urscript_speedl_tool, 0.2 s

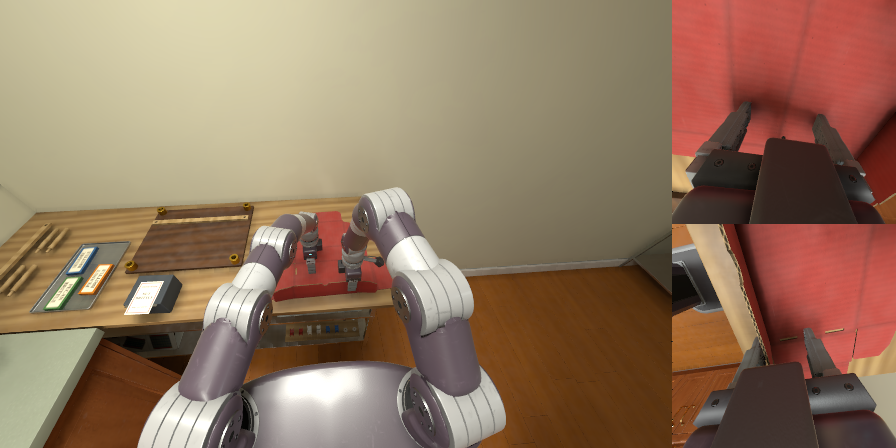R 52 794 451, 0 100 2, -10 -2 99, 55. L -97 825 557, 0 100 0, 10 0 -99, 90. Base. Camera 839, 0 74 67, 100 0 0

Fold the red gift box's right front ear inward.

speedl(in_tool([-0.165, -0.128, 0.020, 0.02, 0.02, 0.00]), a=5) # right
rq_move(105) # right
speedl(in_tool([0.000, 0.000, 0.000, 0.00, 0.00, 0.00]), a=5) # left
rq_move(8) # left
set_base([0.000, 0.000, 0.00])
